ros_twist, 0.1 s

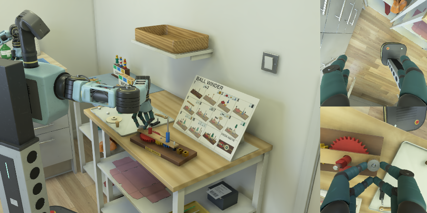R 329 -406 871, 0 0 -100, 14 99 0, 23, tips 18 -19 131, 19 20 131, -19 5 127, -19 -7 127. L 302 370 1047, 0 0 -100, 0 -100 0, 112, tips 19 66 131, 19 -66 131, -19 -66 131, -19 66 131. Base. Camera -960 -1182 1620, 81 43 -40, 47 -88 0

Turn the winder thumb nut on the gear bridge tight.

right_twist: {linear: {x: 0.004, y: 0.002, z: -0.001}, angular: {x: 0.00, y: 0.00, z: 0.00}}
right_gripper: {position: 0.030}
right_thumb: {thumb_x: -0.001, thumb_y: -0.031, thumb_z: 0.003}
right_index: {index_x: 0.000, index_y: 0.029, index_z: 0.001}
right_middle: {middle_x: 0.000, middle_y: 0.057, middle_z: 0.014}
right_ring: {ring_x: 0.000, ring_y: -0.052, ring_z: 0.014}
left_twist: {linear: {x: 0.000, y: 0.000, z: 0.000}, angular: {x: 0.00, y: 0.00, z: 0.00}}
left_gripper: {position: 0.112}
left_thumb: {thumb_x: 0.000, thumb_y: 0.000, thumb_z: 0.000}
left_index: {index_x: 0.000, index_y: 0.000, index_z: 0.000}
left_middle: {middle_x: 0.000, middle_y: 0.000, middle_z: 0.000}
left_ring: {ring_x: 0.000, ring_y: 0.000, ring_z: 0.000}
cmd_vel: {linear: {x: 0.000, y: 0.000}, angular: {z: 0.00}}
